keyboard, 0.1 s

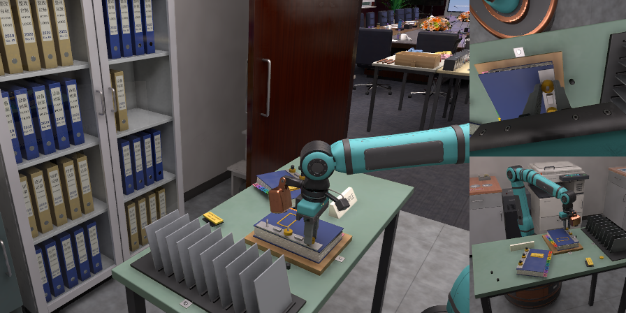R 208 617 938, 0 100 0, -54 0 -84, 24. Base. Camera 695, 0 38 93, 100 0 0

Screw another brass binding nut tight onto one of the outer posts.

> e12 x24
